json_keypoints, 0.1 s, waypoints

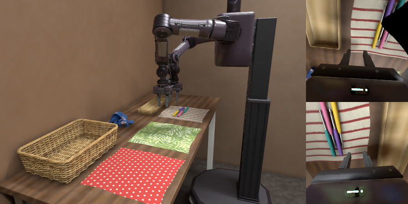R 403 -78 60, -1 0 -100, 100 -8 -1, 37. L 433 84 75, 0 0 -100, -100 3 0, 38. Base. Camera 49 1356 489, 32 -90 -29, -95 -33 -3
{"right": {"points": [404.2, -78.4, 179.9, 374.9, -76.3, 60.2, 431.5, -80.7, 59.7]}, "left": {"points": [433.5, 84.5, 194.7, 404.0, 85.1, 74.8, 462.1, 83.2, 74.6]}, "base": [0.0, 0.0, 0.000]}

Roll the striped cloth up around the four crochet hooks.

{"right": {"points": [419.5, -78.5, 161.4, 390.5, -74.4, 41.6, 447.1, -79.2, 41.2]}, "left": {"points": [435.5, 69.0, 164.2, 406.2, 70.3, 44.3, 464.1, 66.8, 44.2]}, "base": [-0.7, 0.0, 0.000]}
